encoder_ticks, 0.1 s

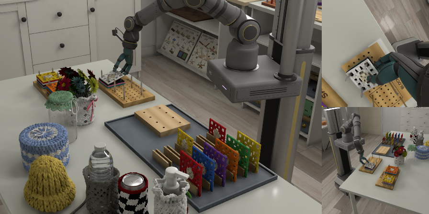R joints -1 49 -35 88 50 49 99, 557 -174 68, 71 33 -63, -56 -29 -78, 19, tips 13 24 105, 18 55 106, 3 55 105. Torso joints 485. Base. Camera 867 1645 828, -24 -86 -45, -96 26 1
2039,2605,1645,3046,2613,2610,3169,19,13,24,105,18,55,106,3,55,105,485,0,0,2048

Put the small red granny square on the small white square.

1990,2653,1583,2983,2532,2695,3314,20,13,23,105,18,56,106,4,55,105,485,0,0,2048
